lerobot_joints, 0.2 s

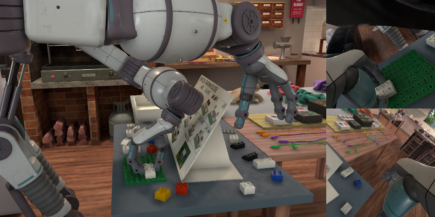R joints -47 72 59 116 72 -51 14, 504 -610 1013, 1 0 -100, 100 -1 1, 119, tips 21 -14 152, 30 130 154, 6 130 155. L joints 72 -17 -93 76 91 -96 -99, 296 -351 811, 1 0 -100, 97 -25 1, 25, tips 21 -33 153, 33 -79 154, 9 -79 153. Torso joints 514. Base. Camera -4 -1130 1224, 40 88 -26, 91 -42 -2
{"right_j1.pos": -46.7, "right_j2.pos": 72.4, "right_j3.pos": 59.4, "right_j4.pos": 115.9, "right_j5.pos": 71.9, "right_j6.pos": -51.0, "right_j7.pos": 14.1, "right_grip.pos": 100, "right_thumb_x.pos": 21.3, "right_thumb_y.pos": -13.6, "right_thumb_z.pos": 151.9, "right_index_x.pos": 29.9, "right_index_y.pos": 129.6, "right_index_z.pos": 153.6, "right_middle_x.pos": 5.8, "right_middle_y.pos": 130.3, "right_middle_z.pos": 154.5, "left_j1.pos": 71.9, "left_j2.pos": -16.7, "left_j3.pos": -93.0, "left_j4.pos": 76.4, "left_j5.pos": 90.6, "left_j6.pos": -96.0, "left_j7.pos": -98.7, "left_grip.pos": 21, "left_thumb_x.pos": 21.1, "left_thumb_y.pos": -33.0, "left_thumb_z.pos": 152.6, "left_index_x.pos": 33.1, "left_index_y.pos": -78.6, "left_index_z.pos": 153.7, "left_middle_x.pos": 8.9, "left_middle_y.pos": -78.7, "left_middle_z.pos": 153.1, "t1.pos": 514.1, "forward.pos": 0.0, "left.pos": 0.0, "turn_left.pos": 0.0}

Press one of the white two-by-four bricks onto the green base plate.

{"right_j1.pos": -46.6, "right_j2.pos": 72.2, "right_j3.pos": 59.6, "right_j4.pos": 116.0, "right_j5.pos": 72.0, "right_j6.pos": -51.2, "right_j7.pos": 14.0, "right_grip.pos": 100, "right_thumb_x.pos": 21.2, "right_thumb_y.pos": -13.5, "right_thumb_z.pos": 151.9, "right_index_x.pos": 30.0, "right_index_y.pos": 129.5, "right_index_z.pos": 153.6, "right_middle_x.pos": 5.7, "right_middle_y.pos": 130.2, "right_middle_z.pos": 154.5, "left_j1.pos": 71.9, "left_j2.pos": -16.6, "left_j3.pos": -92.9, "left_j4.pos": 76.7, "left_j5.pos": 90.6, "left_j6.pos": -96.2, "left_j7.pos": -98.4, "left_grip.pos": 10, "left_thumb_x.pos": 21.6, "left_thumb_y.pos": -36.4, "left_thumb_z.pos": 151.6, "left_index_x.pos": 33.1, "left_index_y.pos": -77.6, "left_index_z.pos": 153.2, "left_middle_x.pos": 9.4, "left_middle_y.pos": -77.2, "left_middle_z.pos": 152.6, "t1.pos": 513.3, "forward.pos": -0.1, "left.pos": 0.0, "turn_left.pos": 0.0}
